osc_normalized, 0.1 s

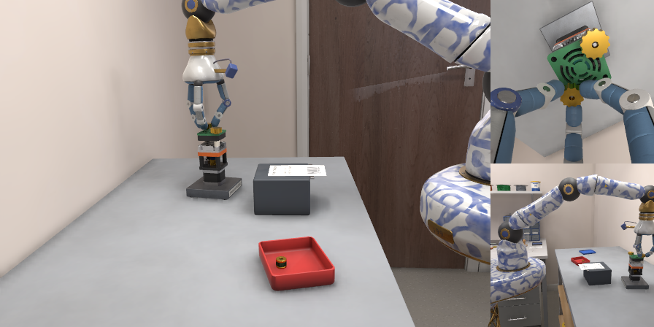R 539 -371 161, 0 1 -100, 100 4 0, 19, tips 0 -18 146, 14 9 146, -14 10 147. Base. Camera 699 593 322, -24 -94 -26, -97 26 -4

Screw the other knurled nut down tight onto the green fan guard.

[0.000, 0.000, 0.000, 0.002, 0.001, -0.330, 0.94, 0.000, 0.000, 0.000, 0.000, 0.000, 0.000, 0.000, 0.000, 0.000, 0.000, 0.000, 0.000]
